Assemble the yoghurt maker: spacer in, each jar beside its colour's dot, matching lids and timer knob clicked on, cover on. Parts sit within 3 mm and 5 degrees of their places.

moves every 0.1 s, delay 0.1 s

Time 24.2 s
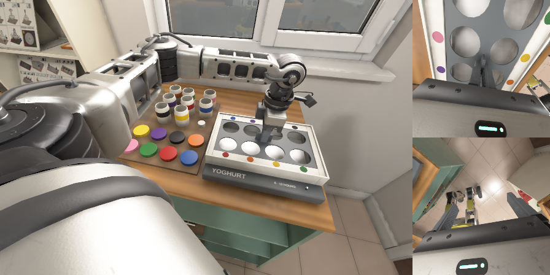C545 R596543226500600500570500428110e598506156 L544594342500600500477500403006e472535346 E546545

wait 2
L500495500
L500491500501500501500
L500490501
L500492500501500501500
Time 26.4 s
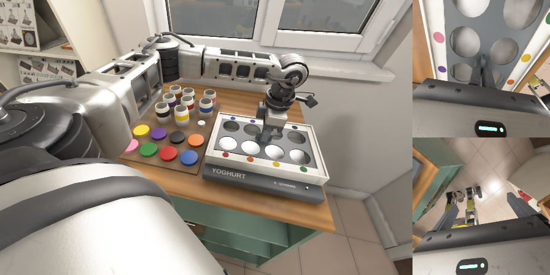C545 R596543226500600500570500428110e598506156 L544594342498600501476501403006e473534346 E546545

hold
hold
hold
L500495500
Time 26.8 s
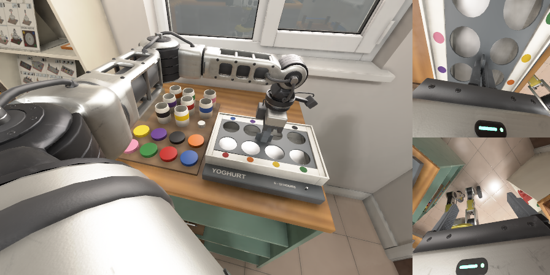C545 R596543226500600500570500428110e598506156 L544594342498600501476501403006e473534346 E546545

L500491500499500500500
L500490500
L500491500499500500500
hold
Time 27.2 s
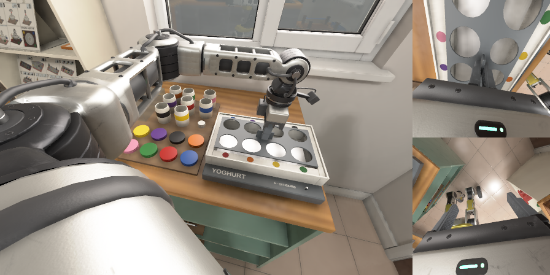C545 R596543226500600500570500428110e598506156 L544590342499600500476500403006e473533346 E546545

hold
hold
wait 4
L500502499
L500505499
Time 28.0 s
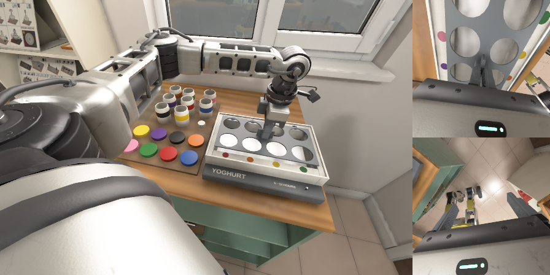C545 R596543226500600500570500428110e598506156 L544590342499600500476499403006e473533346 E546545

L500507500
L500506500
L500506500
L500505500
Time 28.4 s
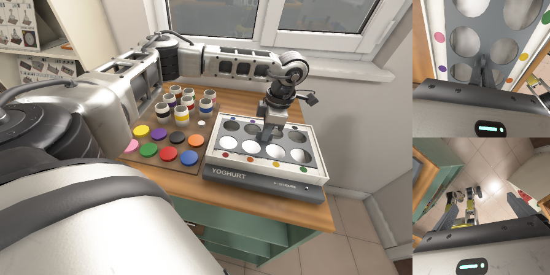C545 R596543226500600500570500428110e598506156 L544593342499600500476499403006e473534346 E546545

hold
L500500500
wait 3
L500503500
L500506500
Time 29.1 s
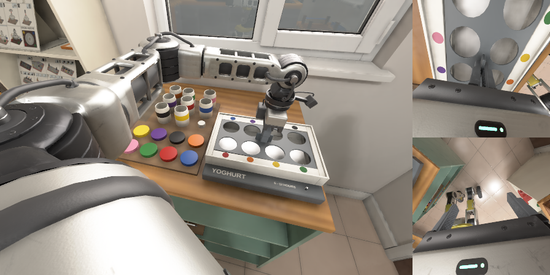C545 R596543226500600500570500428110e598506156 L544594342499600500476500403006e473535346 E546545

L500508500
L500507500500500500516
L500504499
hold
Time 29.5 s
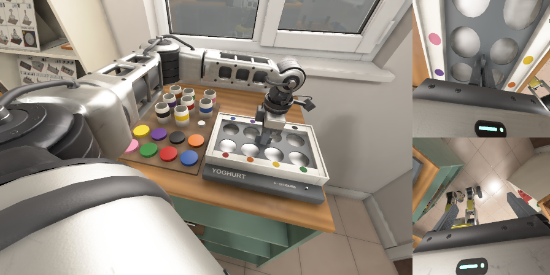C545 R596543226500600500570500428110e598506156 L544597342499600500476500403022e473536346 E546545

L500501500
L500500500
L500494500
L499486500
